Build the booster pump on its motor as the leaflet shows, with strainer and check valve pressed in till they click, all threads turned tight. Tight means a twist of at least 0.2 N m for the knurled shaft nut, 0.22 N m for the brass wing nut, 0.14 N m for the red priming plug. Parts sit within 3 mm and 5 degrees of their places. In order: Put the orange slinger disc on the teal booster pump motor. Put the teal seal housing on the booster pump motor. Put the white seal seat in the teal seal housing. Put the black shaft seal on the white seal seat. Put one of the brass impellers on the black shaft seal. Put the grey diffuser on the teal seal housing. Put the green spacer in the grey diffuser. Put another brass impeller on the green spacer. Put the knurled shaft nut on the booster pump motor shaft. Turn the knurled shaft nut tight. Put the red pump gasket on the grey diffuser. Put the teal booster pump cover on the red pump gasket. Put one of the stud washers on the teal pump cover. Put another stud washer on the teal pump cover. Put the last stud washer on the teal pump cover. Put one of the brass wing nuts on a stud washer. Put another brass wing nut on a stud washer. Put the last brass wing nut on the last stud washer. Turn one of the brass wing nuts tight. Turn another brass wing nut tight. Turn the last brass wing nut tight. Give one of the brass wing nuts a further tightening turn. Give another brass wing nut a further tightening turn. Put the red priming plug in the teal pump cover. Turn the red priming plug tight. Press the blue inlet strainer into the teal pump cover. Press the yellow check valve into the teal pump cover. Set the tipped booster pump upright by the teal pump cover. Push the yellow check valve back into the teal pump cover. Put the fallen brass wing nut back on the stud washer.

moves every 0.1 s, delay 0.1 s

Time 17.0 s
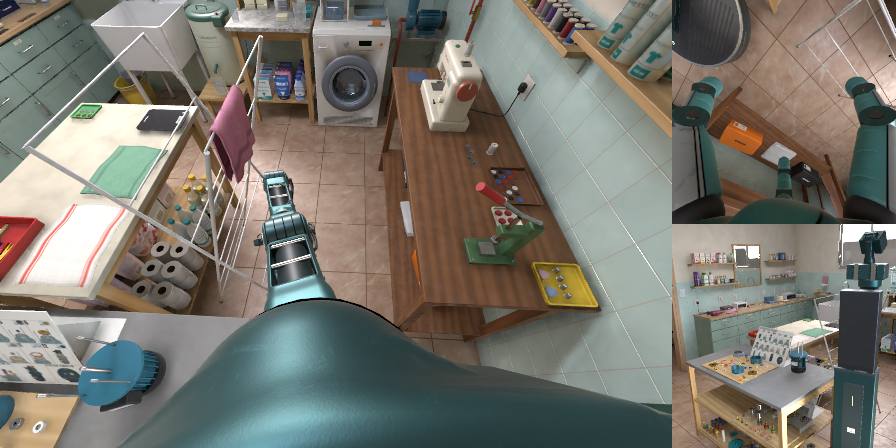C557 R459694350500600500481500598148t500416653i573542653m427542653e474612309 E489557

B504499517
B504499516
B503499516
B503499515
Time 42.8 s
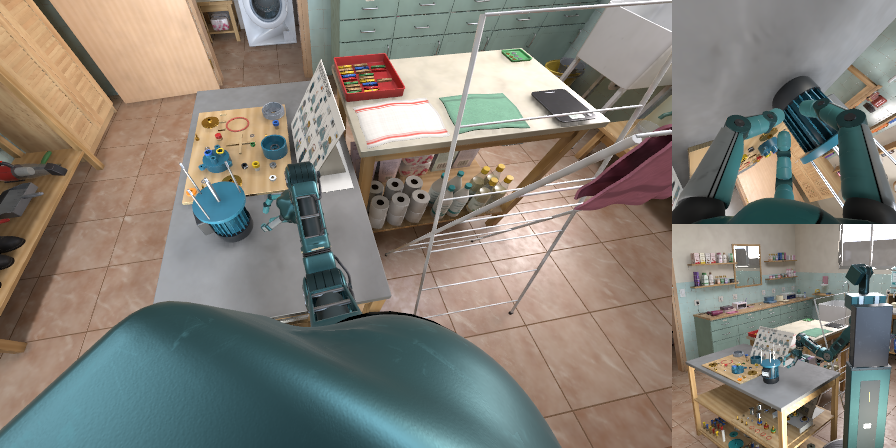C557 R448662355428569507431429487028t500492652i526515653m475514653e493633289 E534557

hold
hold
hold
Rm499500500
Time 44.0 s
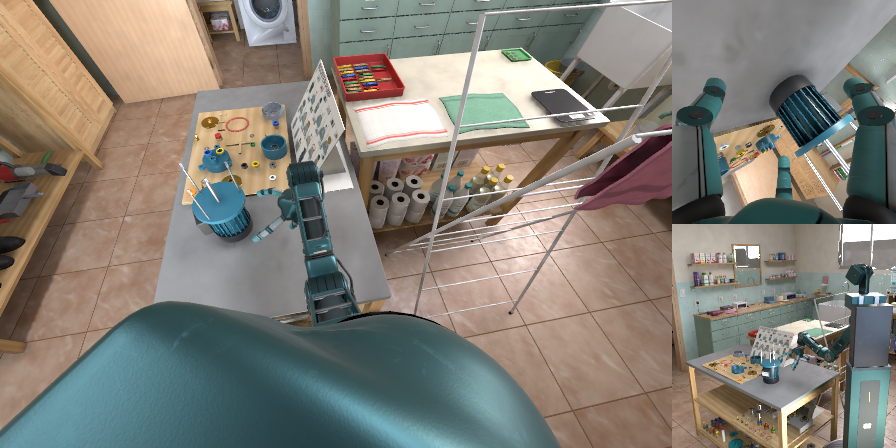C557 R449660354427568507431429486148t500417654i572542653m428542653e493634288 E534557

hold
R500496500t500506500i498499500m502499500
R500493500t500513500i493496500m507496500
R500494500i490494500m510494500
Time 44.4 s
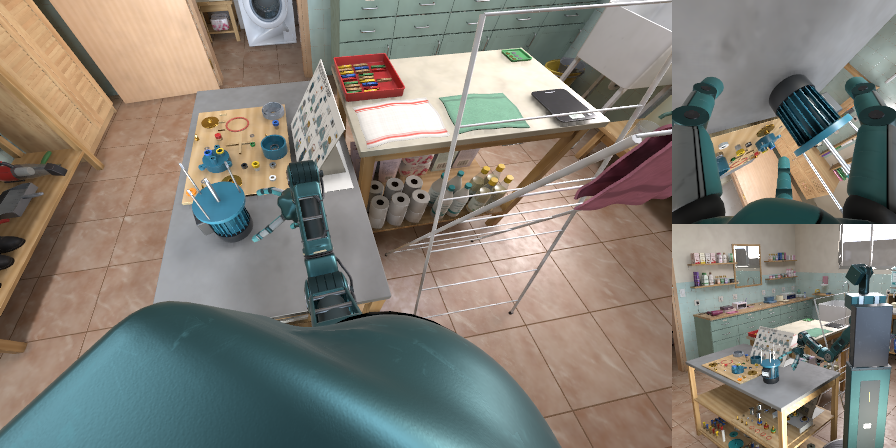C557 R449659354427568507431429486148t500419653i572541653m428541653e493633288 E534557

Rt500509499i490494499m509495499
Rt500505499i491495499m509495499
Rt500505500i490494500m509495500
Rt500504500i489494500m510494500
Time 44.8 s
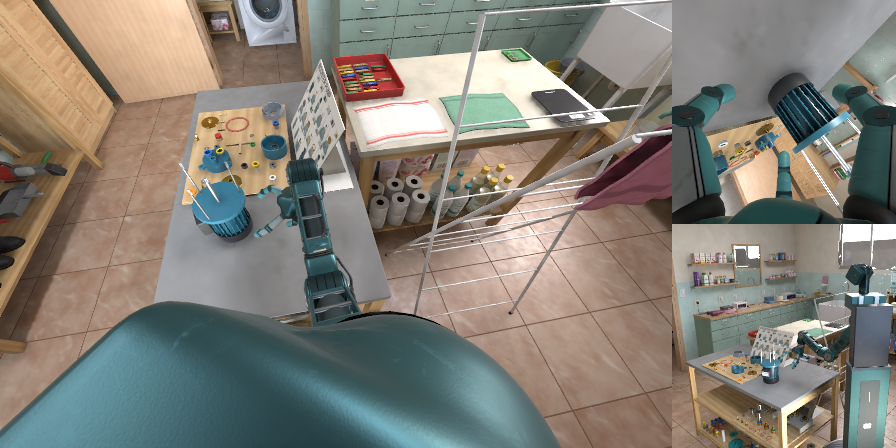C557 R449658354427568507431429486123t500431652i560535652m439535653e493633288 E534557

Rt500506500i489494500m511494500
Rt500507500i489494500m510494500
Rt500508500i489494500m510494500
Rt500508500i489494498m510494500
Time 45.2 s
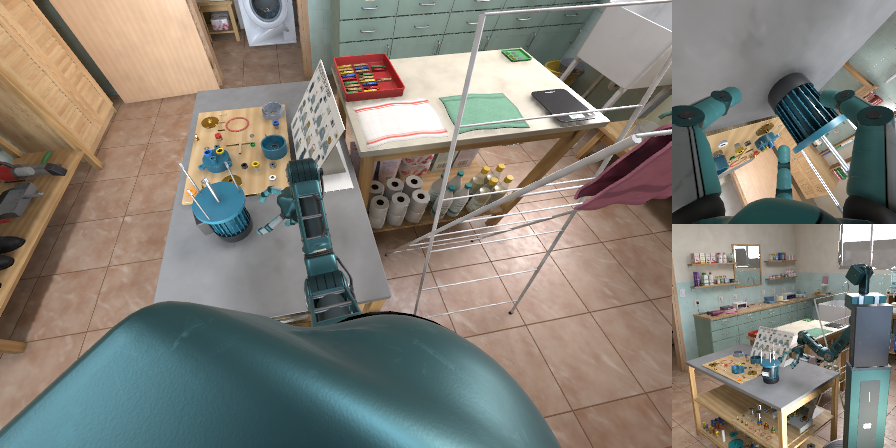C557 R449658354427568507431429486097t500439652i546527652m452527653e493633288 E534557

Rt500508500i490494494m510494496
R501499502500502501500t500509500i490494489m510494491
R503499504500505502500t500508500i489493486m510494487
R505498506500509502500t500511496i496498494m510494488
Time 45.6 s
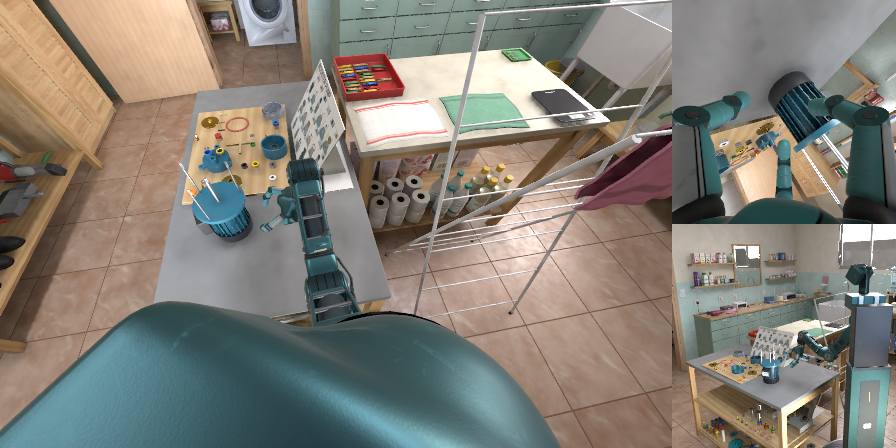C557 R450658354427568509432428487069t500449652i533519644m466520647e493633288 E534557

R507498508499512503500t500512491i497498494m504498493
R509497510498514504500t500511489i498499497m503498496
R511496512498516505500t500512488
R514496514498519506500t500511496i494497497m507496496
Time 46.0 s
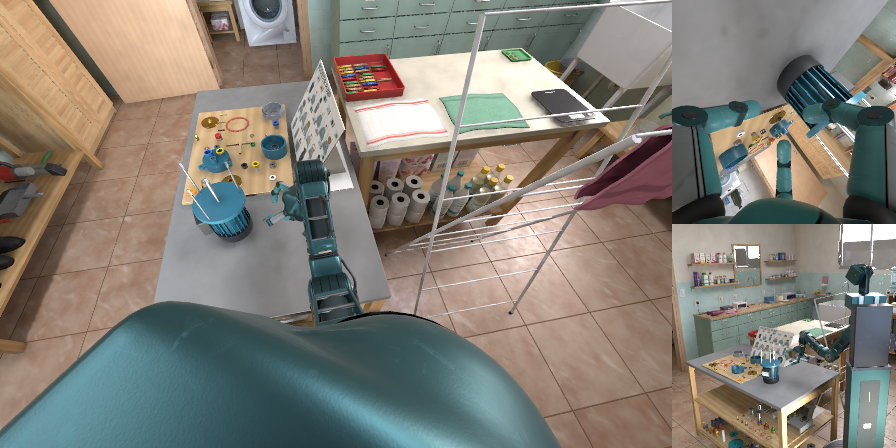C557 R453656358426564521434425501050t500463643i527516637m473516637e495634288 E534557

R517496515498522507500t500498502i499500500m501499499
R520496516497525507500t500498500
R524495516496527508500t500500496m498501502
R528495516496528509500t500507496i492496497m507496497
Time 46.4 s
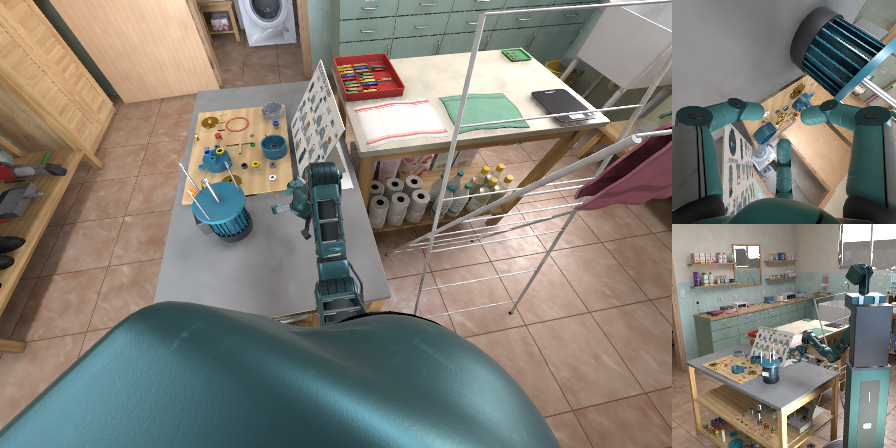C557 R460654366431559543446419524045t500466641i526515636m475515635e498635287 E534557

R533496515495530509500t500499499i501500500m499500500
R536497514495532510500t500502498i497498499m503498499
R539498512494534511500t500499499i504502502m496503502
R543498509493536511500
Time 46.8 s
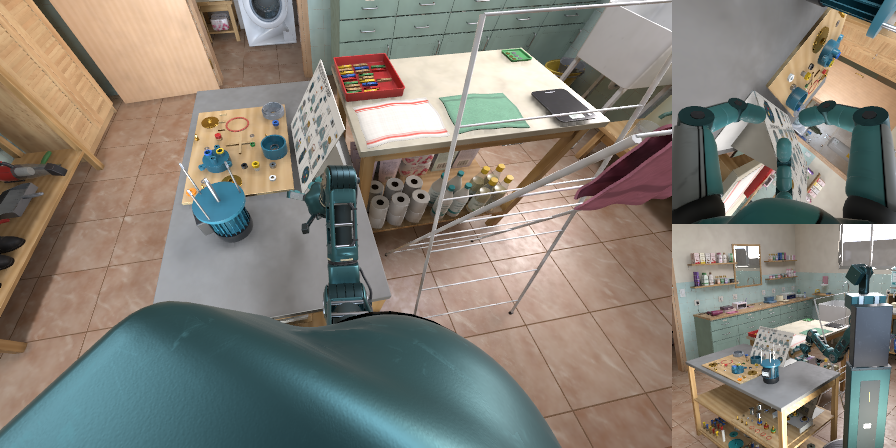C557 R473653372446554564471416546040t500469638i523514635m477513635e503637284 E534557

R546500505493536512500
R547501501493537513500
R548503497492538513500
R548504492491538514500
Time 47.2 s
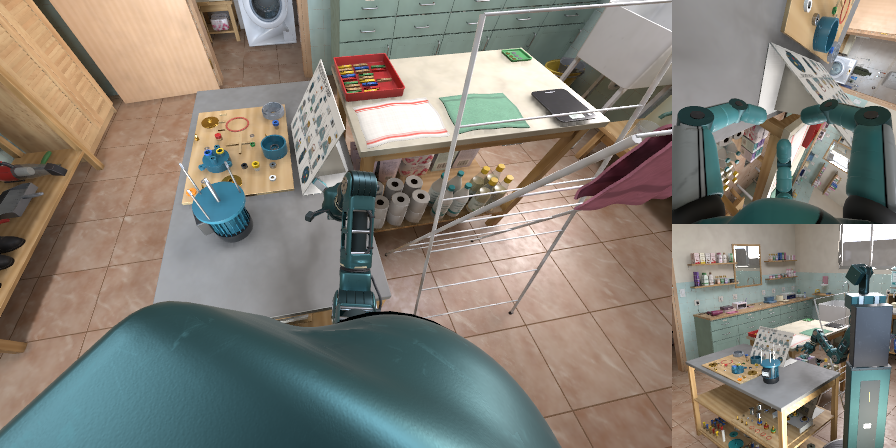C557 R496653375479555581521422559043t500470637i526515637m474515636e507638281 E534557

R547506487491538515500
R544508482491537515500
R541509478490537515500
R538509475490537515500
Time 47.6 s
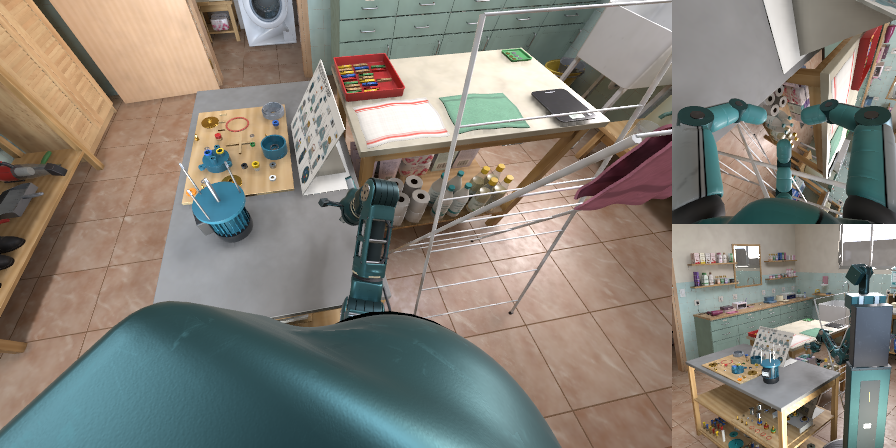C557 R516656368510565575566439544043t500470637i526515637m474515636e511640277 E534557

R533509472490536515500
R529510469490534516500
R524509468490533516500
R519509468490532516500
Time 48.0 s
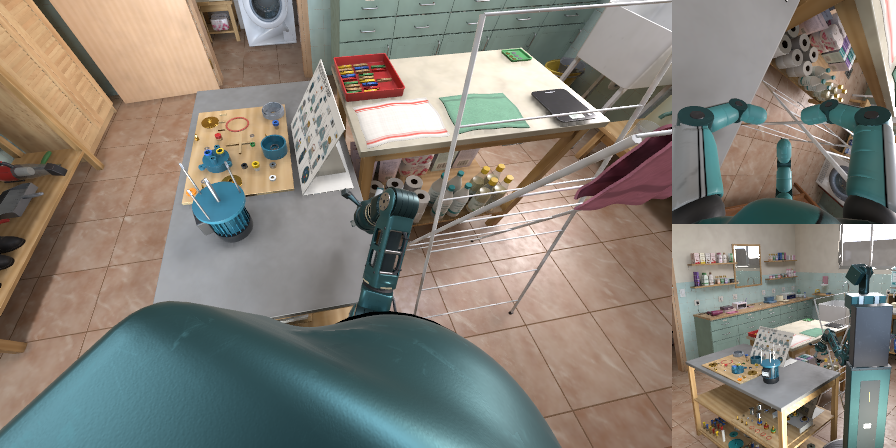C557 R530660356527580554592462510043t500470637i526515637m474515636e514642273 E534557

R514507468490531515500
R510507469490529515500
R506506471490527515500
R504504473491525514500
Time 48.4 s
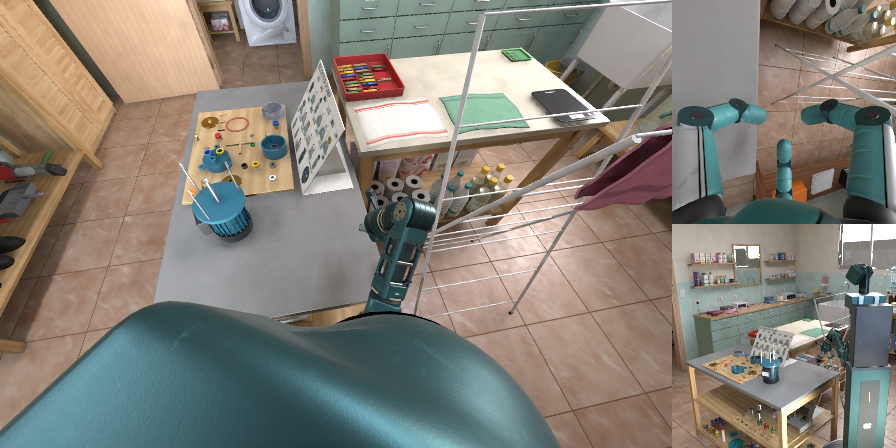C557 R536664342526592529594482472043t500470637i526515637m474515636e516643269 E534557

R502503475492523513500
R499502478493520512500
R497501481493518511500
R497500483494516510500
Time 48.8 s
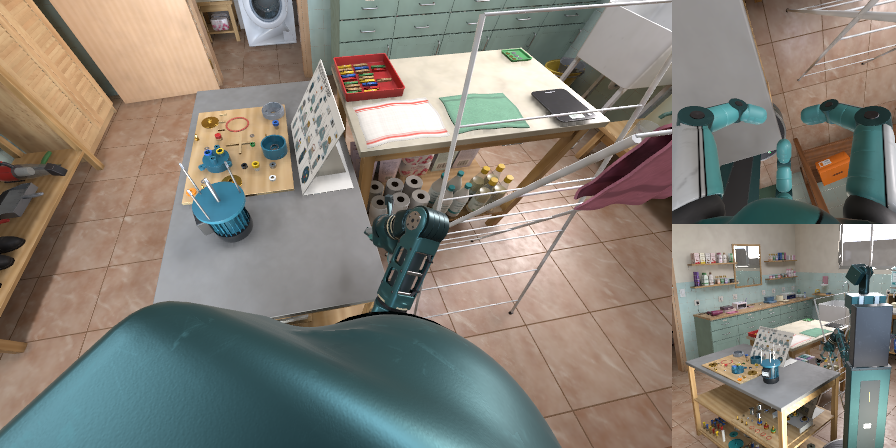C557 R536665331514598512583495444043t500470637i526515637m474515636e518644266 E534557

R497500486495514508500
R497500489495512507500
R497500491496509506500
R498500493497507504500
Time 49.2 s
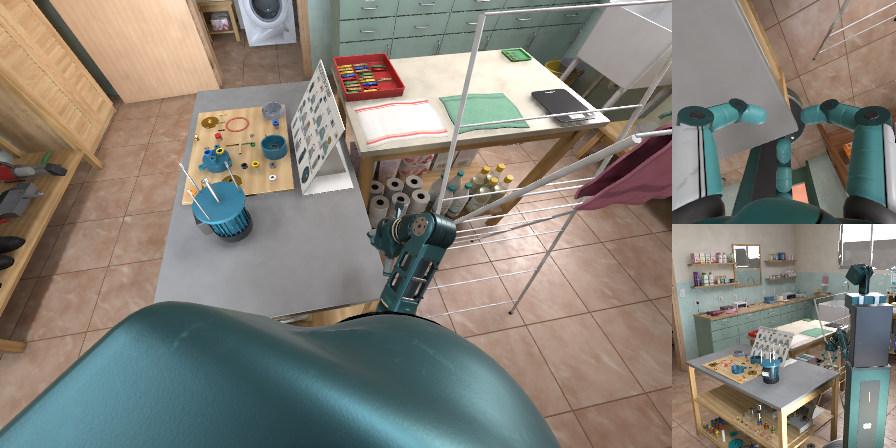C557 R534665325503600502571499429043t500470637i526515637m474515636e518645264 E534557

R498500496498504503500
R499499498
R500499499500501500500
R500500500
